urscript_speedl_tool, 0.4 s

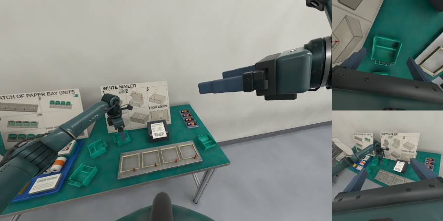R 115 91 236, -67 42 62, 69 5 72, 110. L -260 478 443, -1 100 -1, 52 0 -85, 105. Base. Camera 547, 0 59 81, 100 0 0

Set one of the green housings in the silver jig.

speedl(in_tool([0.000, 0.000, 0.000, 0.00, 0.00, 0.00]), a=5) # right
rq_move(0) # right
speedl(in_tool([-0.010, -0.010, 0.088, 0.00, 0.00, 0.00]), a=5) # left
rq_move(42) # left
set_base([0.000, 0.000, 0.000])
